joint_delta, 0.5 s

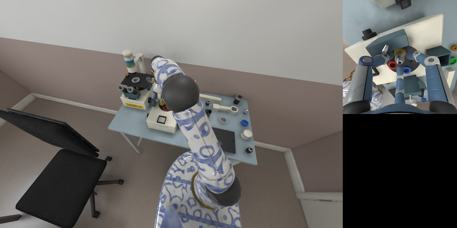R joints -53 40 -26 79 18 66 76, 494 322 148, 0 1 -100, 62 -78 -1, 33, tips 0 -25 147, 21 12 147, -21 13 147. Torso joints 462. Base. Camera 10 164 715, 55 11 -83, 19 -98 0

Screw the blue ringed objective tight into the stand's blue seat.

R508461491446480588507501t500500500i500500500m500500500 B500500500
